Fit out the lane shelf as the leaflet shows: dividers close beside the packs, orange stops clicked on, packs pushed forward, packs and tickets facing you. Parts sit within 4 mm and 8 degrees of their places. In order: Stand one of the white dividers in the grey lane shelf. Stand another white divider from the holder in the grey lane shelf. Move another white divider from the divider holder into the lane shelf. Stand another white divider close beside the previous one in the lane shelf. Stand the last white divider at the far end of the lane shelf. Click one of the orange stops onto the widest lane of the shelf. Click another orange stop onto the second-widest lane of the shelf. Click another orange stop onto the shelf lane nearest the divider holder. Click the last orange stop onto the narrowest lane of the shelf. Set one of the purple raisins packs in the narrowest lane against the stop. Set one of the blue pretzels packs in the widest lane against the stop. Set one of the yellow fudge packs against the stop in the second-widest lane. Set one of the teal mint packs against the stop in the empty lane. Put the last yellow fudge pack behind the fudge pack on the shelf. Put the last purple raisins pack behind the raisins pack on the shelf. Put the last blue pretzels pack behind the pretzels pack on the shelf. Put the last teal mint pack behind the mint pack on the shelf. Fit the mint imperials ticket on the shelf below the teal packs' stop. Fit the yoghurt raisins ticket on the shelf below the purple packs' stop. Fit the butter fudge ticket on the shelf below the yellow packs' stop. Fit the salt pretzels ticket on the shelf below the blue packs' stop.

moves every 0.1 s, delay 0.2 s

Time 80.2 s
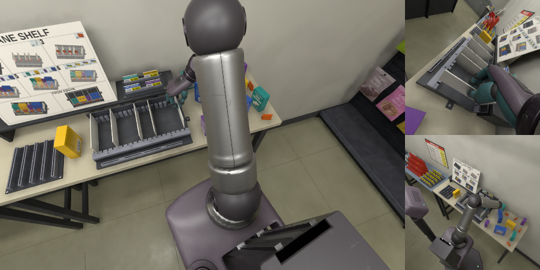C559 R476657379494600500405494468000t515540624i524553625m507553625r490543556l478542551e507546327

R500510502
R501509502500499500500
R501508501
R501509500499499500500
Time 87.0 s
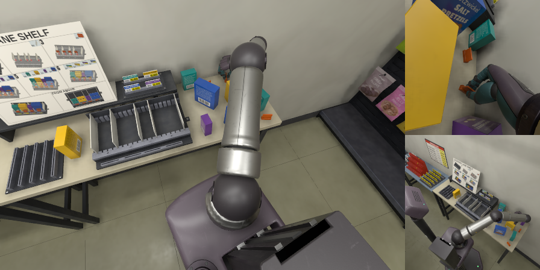C559 R532678446502596526400500507001t515537625i524551626m506554626r490540566l479540559e533589360

Rt502516495i499495497m500493497r500500497
Rt502513496i499493497l501501498
Rt501509498i499494498m499494498r500500497l500501498
R499494499t501509497m499494497r500500497l500500498
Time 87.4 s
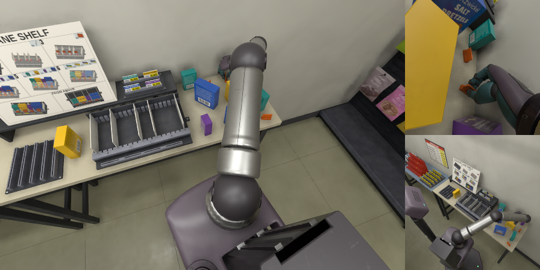C559 R532678446502596526400501507000t515540624i524553626m507554625r490540562l479540556e533589360

R499485498l500500498
R499471499r500501497l500501498
R500456499e495481493
R499444498e493475490
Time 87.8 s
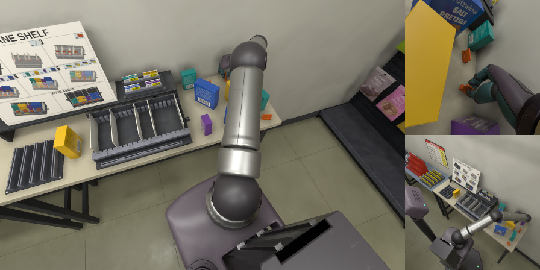C559 R532676446502596526400500507000t515539624i524553626m506554625r491540559l479540553e533588359

R496437495500501501500r499501499l500501498e491469486
R487439489500506501500
R474447481500512501500
R461462474500517501500r500501499
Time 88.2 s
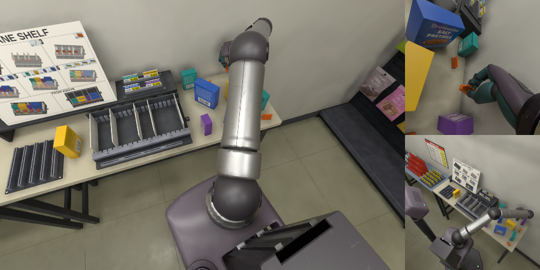C559 R532657446502596527400500507000t515539624i524553626m506554625r490542557l478542551e531579356

R454477468500521501500t501511497i499494498
R452490464500523501500t502512496i498493497m499493497r500501499
R451496462500523501500t502514495i498492497
R452498459500523501500e467463454
